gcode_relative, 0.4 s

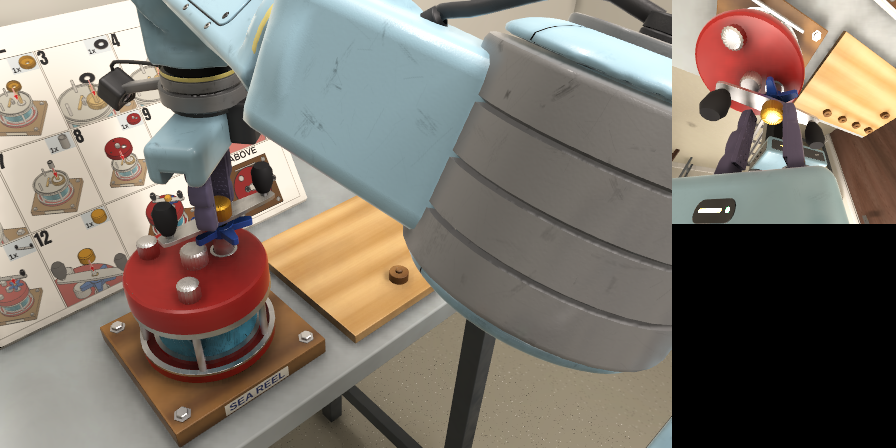R 534 317 168, 0 0 -100, 64 -77 0, 32. Camera 137 515 449, 62 -52 -59, -65 -76 -1

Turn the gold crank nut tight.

G91 G1 X-8.0 Y-18.1 Z31.4 A4.5 B-5.4 C2.2 S71.5
